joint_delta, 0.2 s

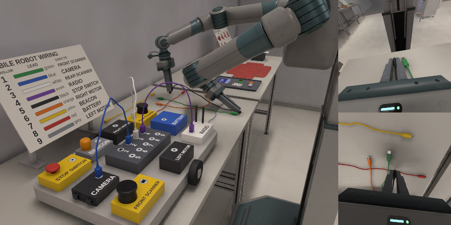R joints 84 13 -111 56 105 -76 -139, 705 -123 63, -17 0 -98, -1 -100 0, 13. L joints 57 -1 -96 70 115 -96 68, 312 -89 18, -85 5 -52, 6 100 0, 13. Torso joints 824. Base. Camera 76 1221 542, 39 -83 -39, -90 -43 0

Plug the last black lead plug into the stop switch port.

R501497505493511489519487 L526505499544483503518487 B500500500
